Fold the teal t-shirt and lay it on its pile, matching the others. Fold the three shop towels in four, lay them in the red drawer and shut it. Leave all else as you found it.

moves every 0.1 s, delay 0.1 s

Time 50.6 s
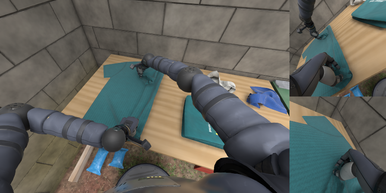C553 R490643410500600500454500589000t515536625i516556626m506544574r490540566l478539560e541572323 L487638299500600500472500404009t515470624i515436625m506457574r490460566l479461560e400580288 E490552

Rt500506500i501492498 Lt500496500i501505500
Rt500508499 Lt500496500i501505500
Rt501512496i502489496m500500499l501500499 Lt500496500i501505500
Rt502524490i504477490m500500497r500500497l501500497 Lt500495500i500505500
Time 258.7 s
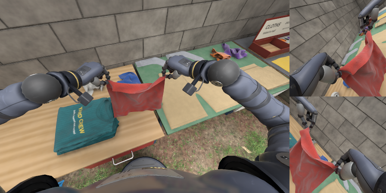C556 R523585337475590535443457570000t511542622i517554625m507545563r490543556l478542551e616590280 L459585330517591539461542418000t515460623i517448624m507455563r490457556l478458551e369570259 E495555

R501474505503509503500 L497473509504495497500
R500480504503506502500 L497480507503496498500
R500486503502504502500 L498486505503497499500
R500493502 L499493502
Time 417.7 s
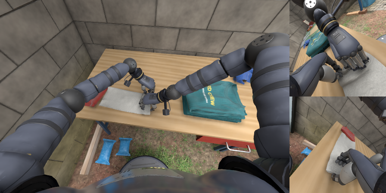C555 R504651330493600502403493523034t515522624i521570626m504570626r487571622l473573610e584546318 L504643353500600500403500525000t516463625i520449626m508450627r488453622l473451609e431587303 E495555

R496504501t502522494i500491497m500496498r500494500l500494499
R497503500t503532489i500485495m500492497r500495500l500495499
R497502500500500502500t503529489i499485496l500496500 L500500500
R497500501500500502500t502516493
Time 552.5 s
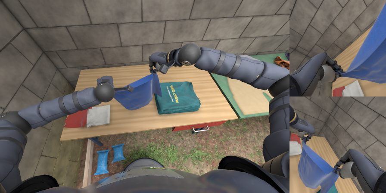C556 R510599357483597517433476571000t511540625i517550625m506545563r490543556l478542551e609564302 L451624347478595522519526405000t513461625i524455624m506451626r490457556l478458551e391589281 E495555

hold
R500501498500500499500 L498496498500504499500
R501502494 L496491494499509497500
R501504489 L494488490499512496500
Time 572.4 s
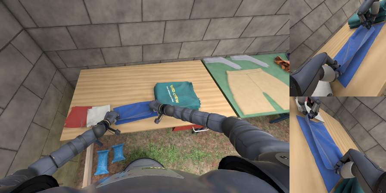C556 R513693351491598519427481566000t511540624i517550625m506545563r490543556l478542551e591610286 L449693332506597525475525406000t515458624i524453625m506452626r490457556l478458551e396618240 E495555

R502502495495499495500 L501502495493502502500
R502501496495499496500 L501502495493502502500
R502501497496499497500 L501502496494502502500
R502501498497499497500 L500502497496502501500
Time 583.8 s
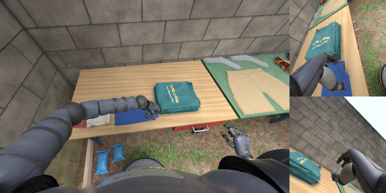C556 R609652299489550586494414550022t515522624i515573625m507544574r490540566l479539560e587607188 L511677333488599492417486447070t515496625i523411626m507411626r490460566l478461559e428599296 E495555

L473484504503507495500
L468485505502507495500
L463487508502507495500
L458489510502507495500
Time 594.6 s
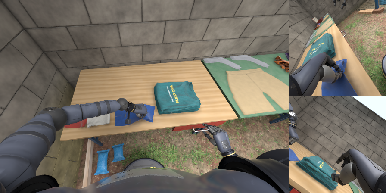C556 R584657301474559576480419556022t515522624i515573625m507544574r490540566l479539560e589606189 L496684332505600502402506479000t514463625i517449626m507455563r490457556l478458551e412599290 E495555

R465509507496491499500 L501496501500500498500
R465510507495492499500 L501495501501500498500
R466510507495492498500 L500496501501500498500
R466510509496492498500e506508514 L500496502500500498500
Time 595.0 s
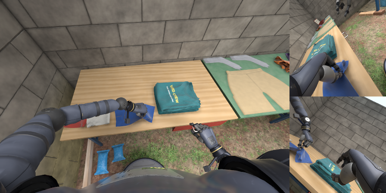C556 R568662304465565568471424558022t515522624i515573625m507544574r490540566l479539560e593607192 L496682333509600502403509479000t514462625i517449626m507455563r490457556l478458551e411599289 E495555

R466511510496492497500e505509516 L500496502500500498500
R467512510496492497500 L500495502501500497500
R467513511496492497500 L500495502501500497500
R467513512496492497500 L500495502500500498500
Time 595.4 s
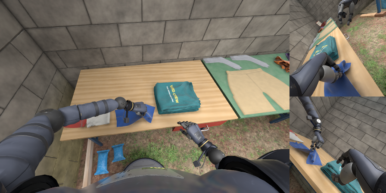C556 R553667308461570559460429558022t515522624i515573625m507544574r490540566l479539560e596611200 L496680334512599503403513479000t514462625i517449626m507455563r490457556l478458551e410599288 E495555

R468513512496493497500 L500495502500500498500
R471512511496493498500 L500495502501500497500
R475511510496494498500 L501496501
R482508508497496498500 L500497501500500499500
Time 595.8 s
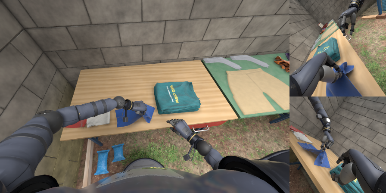C556 R539673313457575551451434557022t515522624i515573625m507544574r490540566l479539560e598615211 L496678335516599504404516479000t514462625i517449626m507455563r490457556l478458551e409600287 E495555

R487505505498497499500 L500498501500500499500
R494503502 L500499500
hold
hold
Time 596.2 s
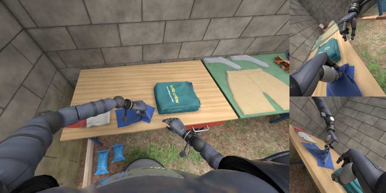C556 R534676315457577547448436557022t515522624i515573625m507544574r490540566l479539560e600617218 L497677335517598504404517479000t514462625i517449626m507455563r490457556l478458551e409600287 E495555

R500499500
hold
R498500500t500505500i500495500
R495501502500501500500t500511500i500489500
R490502504t500508500i500491500
R486504505500502500500t500509498i501492498m500500499r500500499l500500499
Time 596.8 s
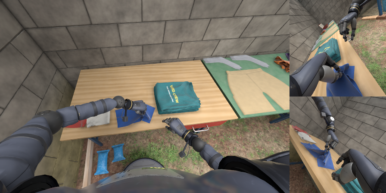C556 R533676315457577548449436557015t515526624i515568625m507544574r490540566l479539560e599617218 L497677335517599504404517479000t514462625i517449626m507455563r490457556l478458551e409600287 E495555

R483505506500504500500t500502500i500497500m499500500r500500501l500499500 L500500501
R482506507500504500500t500505499i500493499r499500500l500500499
R483507507500503500500t500496501i499503501m500500501r500500501l500500501 L500499501
R484507507500503500500t500502500i500498500 L500499502
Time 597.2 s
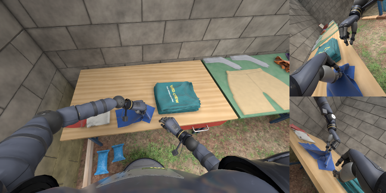C556 R526678318459577549452436559004t515533624i516560625m506543574r490540566l479539559e592622219 L497677335517598504404517479000t514462625i517449626m507455563r490457556l478458551e409600287 E495555

R484507508500504500500t501512496i502488496m500500498r500501498l500501498 L500499503
R484508508500504500500t499500500i500499500m500500499r499500500l501500500 L500500502
R484508508500503500500t499497501i499505501m500500501r500500501 L500500502
R485508508500503500500m500500501r500500501l500500501 L500500502
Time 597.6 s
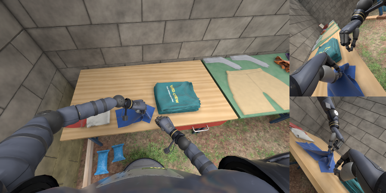C556 R519681321462577552455436562000t516539622i517553623m506544573r490541565l479539558e583626220 L497677336517598504404517479000t514462625i517449626m507455563r490457556l478458551e409600287 E495555

R486509508500504499500 L501499503
R487509509500504499500 L501499503
R487509509500503500500 L500499504
R487510509 L500499505
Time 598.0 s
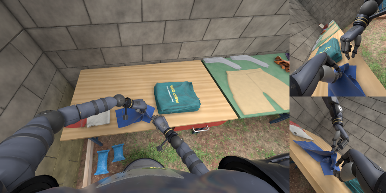C556 R513685325465577554458436564004t515533624i516560625m506544574r490540566l478539559e573629221 L497677337517599504404517479000t514462625i517449626m507455563r490457556l478458551e410600287 E495555

R488510509 L500499505
R491510508 L500499506
R493509506 L500499505
R494507505 L500499504
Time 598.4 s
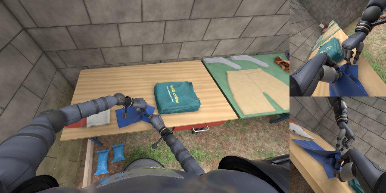C556 R508690329465577554459436565004t515533624i516561625m506544574r490540566l478539559e565631225 L497676340517598504404517479000t514462625i517449626m507455563r490457556l478458551e411600288 E495555

R496504504
L501500501e501497503
hold
hold
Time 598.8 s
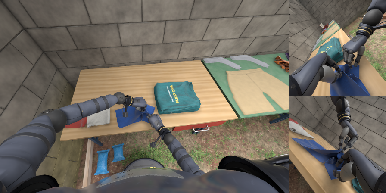C556 R506692331465577554459436565004t515533624i516561625m506544574r490540566l478539559e562632228 L497676341517598504404517479000t514462625i517449626m507455563r490457556l478458551e412600289 E495555

hold
hold
R500503499
R500505500
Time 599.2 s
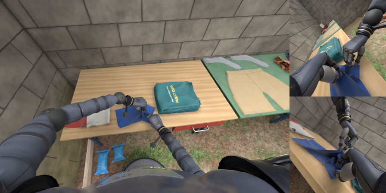C556 R506692331465577554459436565004t515533624i516561625m506544574r490540566l478539559e562632228 L497676341517598504404517479000t514462625i517449626m507455563r490457556l478458551e412599289 E495555

R500505500
R500504500
hold
hold
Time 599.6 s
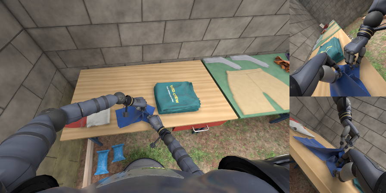C556 R506694331465577554459436565004t515533624i516561625m506544574r490540566l478539559e561632228 L497676341517599504404517479000t514462625i517449626m507455563r490457556l478458551e412599289 E495555

hold
R502500501t501499501
R504500501
R506500502
R508500502
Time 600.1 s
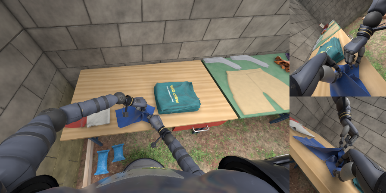C556 R507694331465577554459436565004t516534625i516561625m506544574r490540566l478539559e562632228 L497676341517598504404517479000t514462625i517449626m507455563r490457556l478458551e412599289 E495555

R509500503t499498500
R508500503
R508501503
R508501503
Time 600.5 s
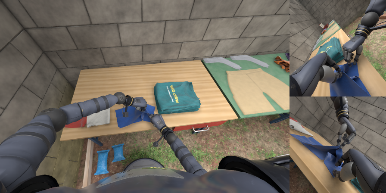C556 R511694332465577554459436565004t515533624i516561625m506544574r490540566l478539559e564632229 L497676341517599504404517479000t514462625i517449626m507455563r490457556l478458551e412599289 E495555

R508500504
R508500504
R508500504
R507500505
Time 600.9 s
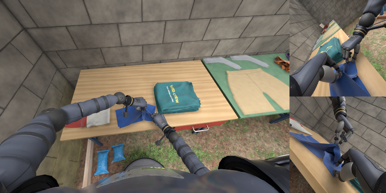C556 R514694334465577554459436565004t515533624i516561625m506544574r490540566l478539559e567632231 L497676341517599504404517479000t514462625i517449626m507455563r490457556l478458551e412599289 E495555

R507500505t499498500
R507500505
R507500505t499498501
R507501505501500500500t499498501
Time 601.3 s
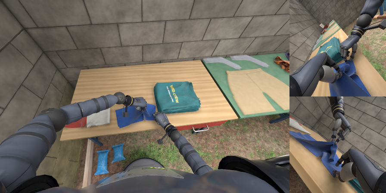C556 R518694336465577554459436565005t515533624i516561625m506544574r490540566l478539559e569632232 L497676341517598504404517479000t514462625i517449626m507455563r490457556l478458551e412599289 E495555

R507501505
R507500505501501501500e496501502
R506500505502501501500
R504501504502500501500
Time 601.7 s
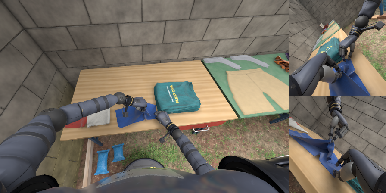C556 R521694338465575555460434564005t515533625i516561625m506544574r490540566l478539559e569632234 L497676341517599504404517479000t514462625i517449626m507455563r490457556l478458551e412599289 E495555

R504501503
R503501503
Rt499497500
hold
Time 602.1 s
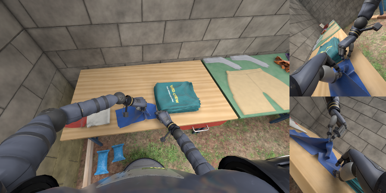C556 R522694340464574556460433563004t515533624i516561625m506544574r490540566l478539559e569632235 L497676341517599504404517479000t514462625i517449626m507455563r490457556l478458551e412599289 E495555

R500500500
hold
Rt499491500i499505500
R501499500t499485500i499511500 L500500499501500498500
R502497499t500483500 L501501497501500495500
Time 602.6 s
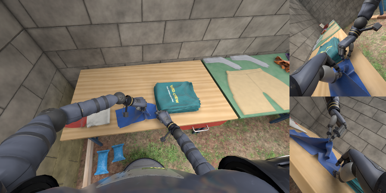C556 R522694340464574556460433563008t515531624i515563625m506544574r490540566l478539559e569632235 L497676341517598504404518479000t514462625i517449626m507455563r490457556l478458551e412599289 E495555

R503496499t500484500 L501503494501500493500
R503495498t500487501i500502500 L501505493502500491500
R504495498t500490501 L501506493502500490500
R505495498 L502506493502500490500
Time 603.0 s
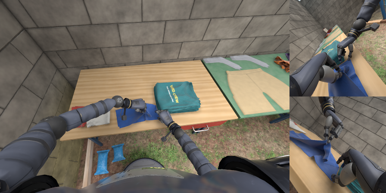C556 R523691339464575556460433563025t515518624i515571625m506544574r490540566l478539559e571632234 L498677339529596506407529480000t514462625i517448626m507455563r490457556l478458551e411605283 E495555

R505496497500498500500t500497501 L503505493502500490500
R505496496500497500500t500500501 L503506492502500491500
R506496495500496501500t500506500 L502507493502500492500
R506496493500496501500t500508499 L503507493502500492500
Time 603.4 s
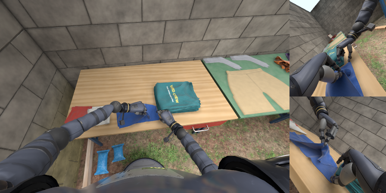C556 R525690338463575555458433562029t515514625i515571625m506544574r490540566l478539559e575631233 L499680336542590509412543481000t514462625i517448626m507455563r490457556l478458551e413613275 E495555

R506497490500496500500 L503507493502500492500
R506497489500496500500t500504500 L503507493502500492500
R507498488500496500500 L502507493502499493500
R506499489500497500500 L502507494501499494500
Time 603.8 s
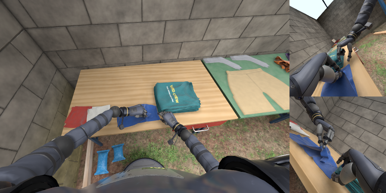C556 R528688334459575553455433559021t515521624i515571625m506544574r490540566l478539559e581629232 L501683333552584512418554482000t514462625i517448626m507455563r490457556l478458551e417619268 E495555

R504499492500498500500 L501505496501500496500
R503500495500498500500 L502504498501500497500
R502500497 L501502499
L500501499
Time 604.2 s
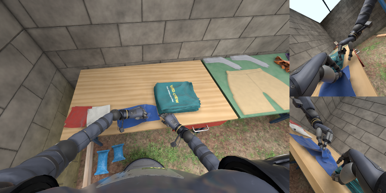C556 R530688330458575551453433558021t515522624i515571625m506544574r490540566l478539559e585627230 L502685331557581513421559483000t514462625i517448626m507455563r490457556l478458551e420622265 E495555

hold
hold
R500498498501500500500 L499497501499500501500
R501496496501500501500 L497493502499500503500
R502494493501500501500 L495490504499500506500
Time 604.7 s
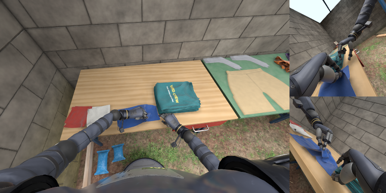C556 R530688330457574552453433557021t515522624i515571625m506544574r490540566l478539559e585627229 L502684331557581513421558482000t514462624i517448626m507455563r490457556l478458551e420622265 E495555

R502493491502500501500 L494487504498500507500e482486512
R502493489 L494486505498501507500e481483514
R501493490502500502500 L494486505499501507500
R501494490 L494486504499500507500
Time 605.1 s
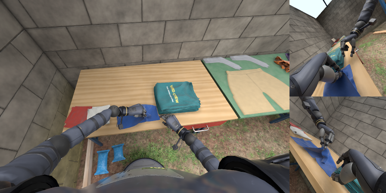C556 R531685326456573553454431556021t515522624i515571625m506544574r490540566l478539559e586626225 L499679333549587511415550481000t514462625i517448626m507455563r490457556l478458551e412616269 E495555

R500494490502500502500 L493486504498500507500
R500495490502499502500 L493487504498500506500
R498496490502499502500 L493487504499500505500
R497496490502499501500 L493487503499500505500
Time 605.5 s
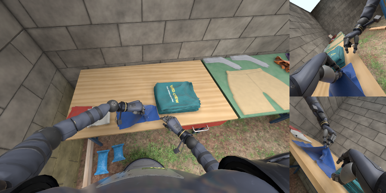C556 R531682322454570555455428554021t515522624i515571625m506544574r490540566l478539559e586625220 L496674335539592509411540480000t514462625i517448626m507455563r490457556l478458551e406609275 E495555

R496496490502498501500 L493486503499500505500
R496496490502498502500 L492486503499500505500
R495497491502499502500 L492487503499500505500
R495498492502499502500 L493488502499500505500e492482511
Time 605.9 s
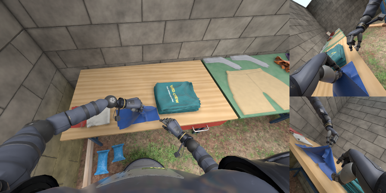C556 R529680317451567556456426550021t515522624i515571625m506544574r490540566l478539559e585624217 L492668336532594507408533480000t514462625i517448626m507455563r490457556l478458551e401602279 E495555

R495498493 L494490502499500504500i507534481e494483510
R496499494501499501500 L495492502499500503500e496489507
R497499496 L498495501499500502500
L499497500
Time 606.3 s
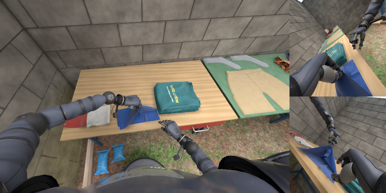C556 R527679314449565557457424548021t515522624i515571625m506544574r490540566l478539559e584624215 L489664337526596506406527479000t514462625i517449626m507455563r490457556l478458551e398596283 E495555

R500500499500499500500
R500500499 L500500500
hold
hold
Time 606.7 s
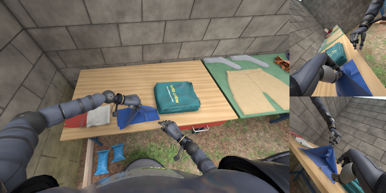C556 R527679314448564556456423547021t515522624i515571625m506544574r490540566l478539559e584624215 L489663337525597506406526479000t514462625i517449626m507455563r490457556l478458551e398595283 E495555

Rt500498501i500503501m500500502
Rt500490502i501510502m499499514
Rt500478501i503523501m498515536
Rt500473499i505527499m498547546
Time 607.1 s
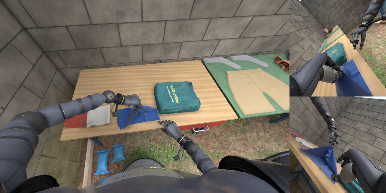C556 R527679314448564556456423547030t515516626i516579627m506542584r490540566l478539559e584624215 L489663337525597506406526479000t514462625i517449626m507455563r490457556l478458551e398595283 E495555

Rt500476496i507521497m499560533
Rt500486497i506512498m502541513
Rm502522501
hold
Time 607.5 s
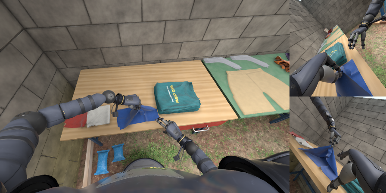C556 R527679314448564556456423547096t515489623i523604625m505600626r490540566l478539559e584624215 L489663337525597506406526479000t514462625i517449626m507455563r490457556l478458551e398595283 E495555

hold
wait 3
L500499500
Re500504497 Le498501502
R500499500
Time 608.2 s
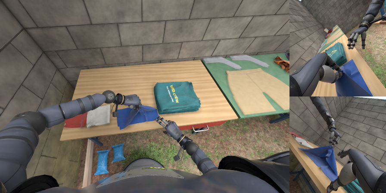C556 R527679314448564556456423547096t515488623i524606624m506606625r490540566l478539559e584624215 L489663337526597506406526479000t514462625i517449626m507455563r490457556l478458551e398595283 E495555

Re504506496 Le497503502
Re506508496 Le496504502
Re507510496 Le495506502
Re507509497 Le495505502
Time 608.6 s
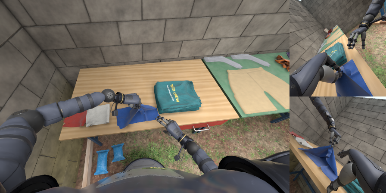C556 R527675314448565556456424547096t515488623i524606624m506606625r490540566l478539559e585623213 L489659337526597506406526479000t514462625i517449626m507455563r490457556l478458551e397592284 E495555

Re508510497 Le495506502
Re509511496 Le495507503
Re510513496 L500499500e495508503
Re510513497 Le495508503
